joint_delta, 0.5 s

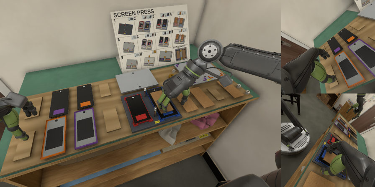R joints 90 74 -90 114 116 -70 -55, 373 -254 55, 1 -7 -100, -1 100 -7, 61, tips 15 9 125, 24 85 125, 7 85 125, -10 40 66, -21 39 59. L joints 104 66 -95 134 65 -79 71, 417 222 106, 0 0 -100, -100 0 0, 70, tips 15 -4 124, 24 -89 125, 7 -89 125, -10 -41 66, -22 -39 60. Torso joints 297. Base. Head -19 46. Camera 97 -26 467, 66 -23 -72, -32 -95 0

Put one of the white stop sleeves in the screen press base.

R493539500542482495506501t500500500m500500500r500500500l500500500 L500500500500500500500499t500500500i500500500m500500500l500500500 B500500500
